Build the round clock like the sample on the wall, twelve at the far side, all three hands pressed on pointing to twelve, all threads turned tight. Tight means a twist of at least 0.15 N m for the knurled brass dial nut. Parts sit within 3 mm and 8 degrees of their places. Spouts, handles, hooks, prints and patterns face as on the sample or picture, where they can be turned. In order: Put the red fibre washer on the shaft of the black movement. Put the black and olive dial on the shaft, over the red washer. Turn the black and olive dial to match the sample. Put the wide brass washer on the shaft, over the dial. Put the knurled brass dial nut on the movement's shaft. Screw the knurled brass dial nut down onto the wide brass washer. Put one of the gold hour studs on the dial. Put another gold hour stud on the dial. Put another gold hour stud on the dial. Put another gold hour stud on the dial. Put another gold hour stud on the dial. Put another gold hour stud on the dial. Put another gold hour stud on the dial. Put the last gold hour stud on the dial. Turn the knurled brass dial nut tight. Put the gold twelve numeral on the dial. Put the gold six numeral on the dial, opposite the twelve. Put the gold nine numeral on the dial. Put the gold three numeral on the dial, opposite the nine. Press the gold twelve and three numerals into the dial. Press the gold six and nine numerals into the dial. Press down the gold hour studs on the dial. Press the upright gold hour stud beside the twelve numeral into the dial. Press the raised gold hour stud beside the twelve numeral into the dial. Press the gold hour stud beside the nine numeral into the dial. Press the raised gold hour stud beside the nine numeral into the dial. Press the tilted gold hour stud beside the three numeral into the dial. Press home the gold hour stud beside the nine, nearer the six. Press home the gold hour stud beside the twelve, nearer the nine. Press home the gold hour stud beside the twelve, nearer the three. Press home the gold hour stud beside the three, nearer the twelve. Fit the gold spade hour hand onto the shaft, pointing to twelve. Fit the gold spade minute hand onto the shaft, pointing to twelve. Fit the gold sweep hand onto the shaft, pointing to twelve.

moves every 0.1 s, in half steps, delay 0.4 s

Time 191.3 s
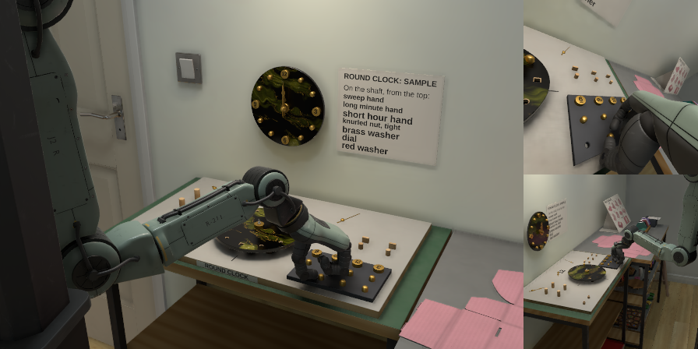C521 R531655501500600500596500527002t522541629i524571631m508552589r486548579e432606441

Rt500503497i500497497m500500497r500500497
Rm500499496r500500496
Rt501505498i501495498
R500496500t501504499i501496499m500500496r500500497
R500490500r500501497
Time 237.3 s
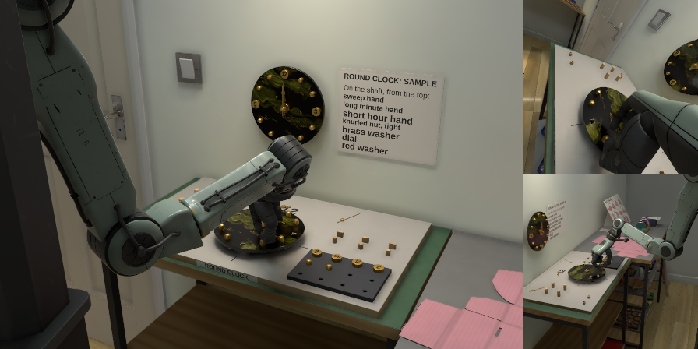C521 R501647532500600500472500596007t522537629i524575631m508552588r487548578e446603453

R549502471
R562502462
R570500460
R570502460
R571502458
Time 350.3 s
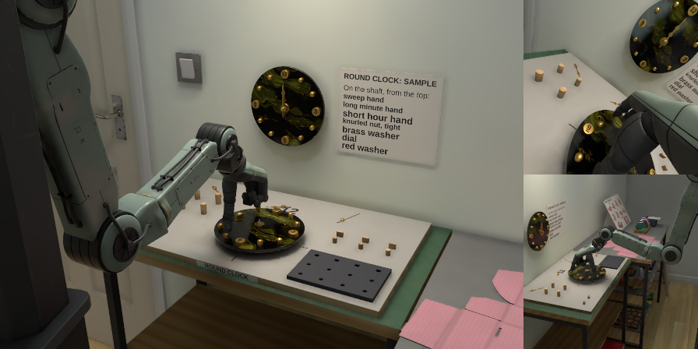C521 R489645559501600502548497588084t520486647i520626648m508552590r487548580e437604455

R502548497t503506503i503495502
R504548493t504508503
R503548490t503509503i504495502
R500548488t502510503
R494546487494498503500t502511504i505495503
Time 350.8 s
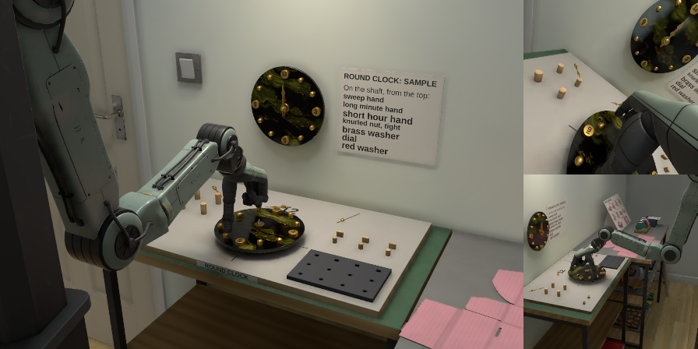C521 R489646560501600502548498588089t518481645i517627647m508552590r487548580e438604457

R488546488495498501500t500511504
R483544493t500511504i505493503
R483542497501498498500t501511504i505497501
R486540501t502512503i505501500
R491538499507496495500i505503500
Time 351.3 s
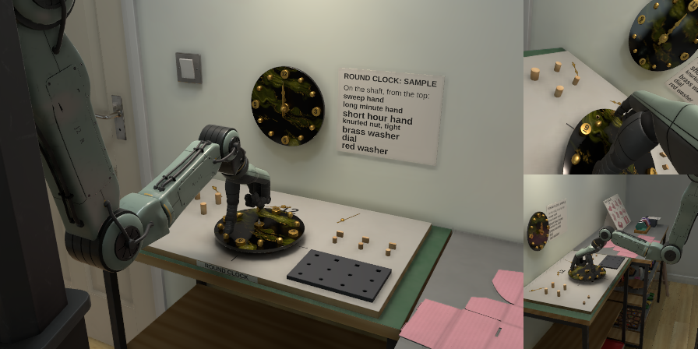C521 R490646559500600501549499587087t521484646i518627647m508552590r487548580e438604457

R496536500510496494500t505513504i505505499
R495536497i505506499
R492534493504496498500i505507498
R491524495t504510504i505508498
R492512498t504505503i505508498
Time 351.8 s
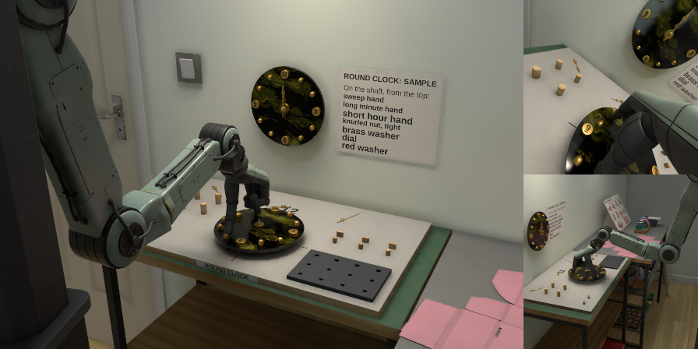C521 R490647559500600499549501587082t517484645i519618650m508552590r487548580e438604457

R492500498t503502501i504508498
R493492500t503498499
R497486501t502495498i499501500
R500478500t500495499i496498500
R501472498t498500501
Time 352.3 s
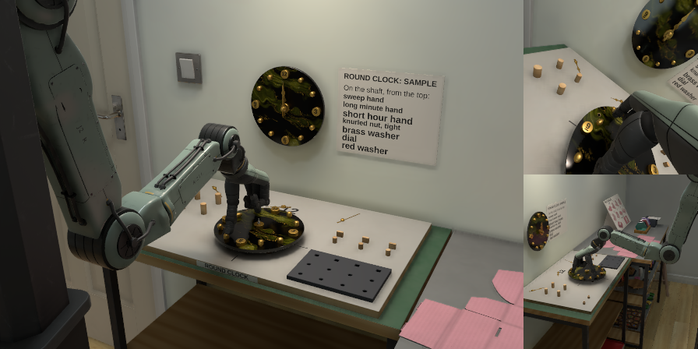C521 R489647558500600498549502587083t519487646i523626648m508552590r487548580e437604457

R500470500t498502502
R499480502t499503502
hold
hold
hold
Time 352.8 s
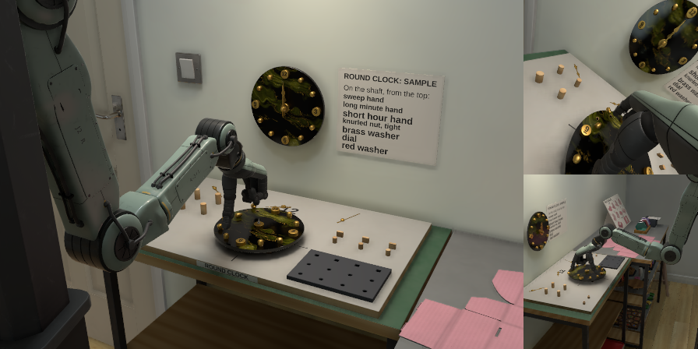C521 R489641558501600501548499588085t520485646i520626648m508552590r487548580e437604456

hold
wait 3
R517500491
R534500481
R553500473500498500500
R563500467500496500500
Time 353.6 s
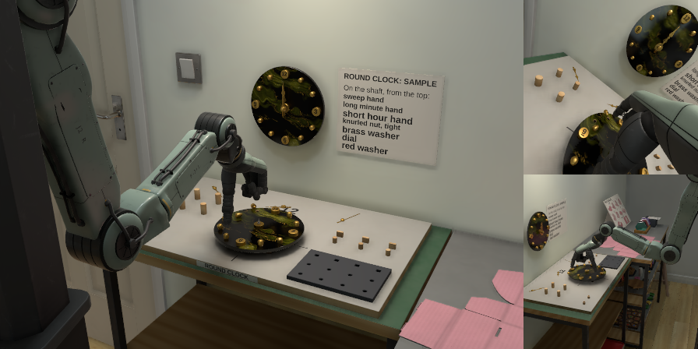C521 R489640559501600501548499588083t520487648i520625648m508552590r487548580e437604456

R563502467500496500500
R554502471
R538500478500498500500
R521500487
R510500494
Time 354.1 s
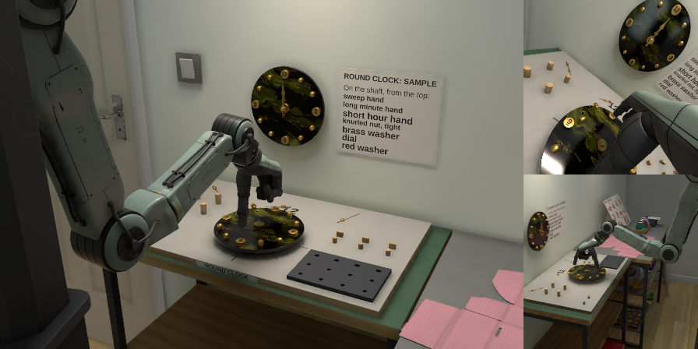C521 R501640552501600501546498589083t520487648i520625648m508552590r487548580e441603456

hold
hold
hold
hold
hold
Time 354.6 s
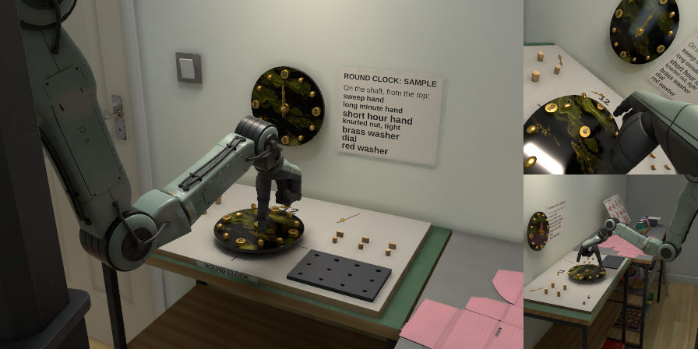C521 R509640548500600502545498589083t520487648i520625648m508552590r487548580e443603456

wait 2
R498512499
R498522499
R500524500
R500518500
R500520500
R500522500497500501500
